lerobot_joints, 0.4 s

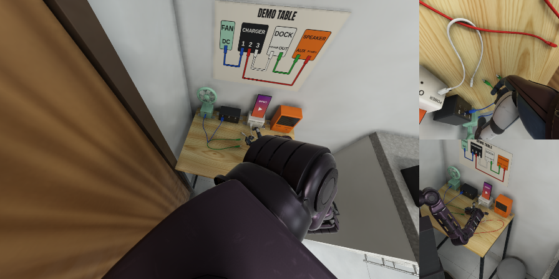R joints -37 16 47 95 -94 52 -32, 248 -465 938, 95 -29 -13, 4 52 -85, 32, tips 13 8 93, 13 69 93, 5 36 62, -8 34 55, -18 33 50. Torso joints 856. Base. Head -42 60. Camera 96 -46 1560, 37 -33 -87, -67 -74 0
{"j1.pos": -36.7, "j2.pos": 16.1, "j3.pos": 47.0, "j4.pos": 94.7, "j5.pos": -93.9, "j6.pos": 52.2, "j7.pos": -31.6, "grip.pos": 40, "thumb_x.pos": 13.5, "thumb_y.pos": 8.3, "thumb_z.pos": 93.4, "index_x.pos": 13.2, "index_y.pos": 69.3, "index_z.pos": 93.5, "middle_x.pos": 5.0, "middle_y.pos": 36.4, "middle_z.pos": 62.2, "ring_x.pos": -8.3, "ring_y.pos": 34.2, "ring_z.pos": 55.1, "little_x.pos": -17.9, "little_y.pos": 32.9, "little_z.pos": 49.7, "t1.pos": 855.9, "forward.pos": 0.0, "left.pos": 0.0, "turn_left.pos": 0.0, "pan.pos": -42.4, "tilt.pos": 60.3}

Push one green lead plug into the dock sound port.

{"j1.pos": -38.7, "j2.pos": 27.0, "j3.pos": 36.2, "j4.pos": 109.2, "j5.pos": -127.6, "j6.pos": 66.9, "j7.pos": 10.5, "grip.pos": 23, "thumb_x.pos": 13.4, "thumb_y.pos": 17.5, "thumb_z.pos": 90.2, "index_x.pos": 13.4, "index_y.pos": 58.8, "index_z.pos": 91.4, "middle_x.pos": 5.0, "middle_y.pos": 36.3, "middle_z.pos": 62.2, "ring_x.pos": -8.4, "ring_y.pos": 34.2, "ring_z.pos": 54.5, "little_x.pos": -17.7, "little_y.pos": 32.9, "little_z.pos": 49.6, "t1.pos": 856.6, "forward.pos": 0.0, "left.pos": 0.0, "turn_left.pos": 0.0, "pan.pos": -42.3, "tilt.pos": 60.2}
